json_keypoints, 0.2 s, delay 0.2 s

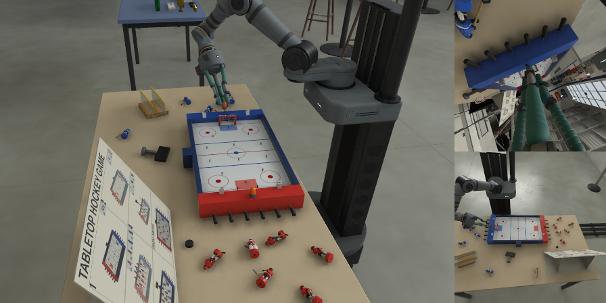R 480 -59 97, -16 72 -67, -92 -36 -17, 20. Base. Camera 723 1236 739, -16 -82 -55, -98 19 1
{"arm": {"points": [499.0, -145.0, 178.0, 498.2, -51.3, 100.4, 461.4, -65.8, 93.6]}, "base": [0.0, 0.0, 0.000]}

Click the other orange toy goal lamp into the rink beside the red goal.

{"arm": {"points": [499.0, -143.5, 177.0, 494.4, -51.8, 98.1, 465.2, -63.3, 92.8]}}
